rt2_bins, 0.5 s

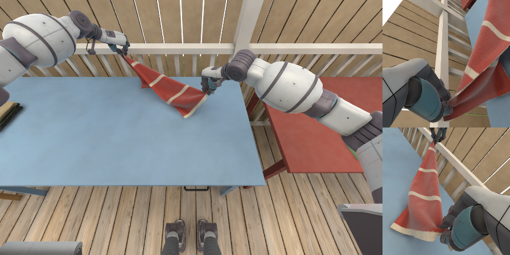R 691 -81 974, 7 5 -100, 81 57 9, 0, tips 19 45 153, 30 64 155, 5 64 155. L 952 397 1027, 48 15 -86, -41 91 -7, 0, tips 21 -47 153, 30 -62 155, 6 -61 154. Base. Head 0 58. Camera 133 1 1503, 53 0 -85, 0 -100 0

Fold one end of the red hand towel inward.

0 128 128 128 128 128 128 255 128 128 128 128 128 128 128 128 128 128 128 128 128 128 128 255 128 128 128 128 128 128 128 128 128 128 128 128 128 128
